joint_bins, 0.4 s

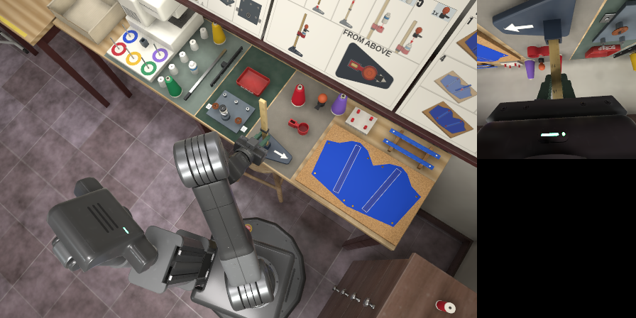R joints -123 45 107 68 -45 -30, -54 489 131, 24 83 -50, -96 28 0, 19. Torso joints 475. Base. Camera 118 81 1255, -20 25 -95, 94 31 -11

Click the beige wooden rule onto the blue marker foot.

128 128 128 128 128 128 69 128 128 128 128
